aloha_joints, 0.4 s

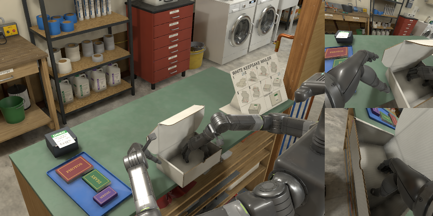R joints 64 24 -68 98 54 -71 16, 486 1 880, -2 -7 -100, 65 76 -6, 68, tips 15 6 124, 21 88 126, 4 88 125, -13 89 122, -28 90 109. L joints 64 65 -58 98 98 -42 36, 541 240 1014, 2 -72 -70, -100 0 -3, 96, tips 16 12 123, 21 -105 124, 4 -106 126, -13 -107 122, -28 -104 102. Torso joints 289. Base. Camera -196 867 1869, 61 -58 -54, -68 -73 1
[1.108, 1.142, -1.009, 1.704, 1.709, -0.734, 0.630, 1.00, 0.016, 0.012, 0.123, 0.021, -0.105, 0.124, 0.004, -0.106, 0.126, -0.013, -0.107, 0.122, -0.028, -0.104, 0.102, 1.110, 0.417, -1.180, 1.704, 0.938, -1.232, 0.285, 0.71, 0.015, 0.006, 0.124, 0.021, 0.088, 0.126, 0.004, 0.088, 0.125, -0.013, 0.089, 0.122, -0.028, 0.090, 0.109, 0.289, 0.000, 0.000, 0.000]

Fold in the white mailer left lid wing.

[1.036, 1.130, -0.981, 1.674, 1.824, -0.680, 0.567, 1.00, 0.015, 0.012, 0.124, 0.021, -0.106, 0.125, 0.004, -0.106, 0.126, -0.013, -0.107, 0.122, -0.028, -0.104, 0.103, 1.108, 0.409, -1.196, 1.684, 0.944, -1.250, 0.276, 0.69, 0.015, 0.006, 0.124, 0.022, 0.086, 0.126, 0.004, 0.089, 0.125, -0.013, 0.089, 0.121, -0.028, 0.090, 0.109, 0.289, 0.000, 0.000, -0.001]
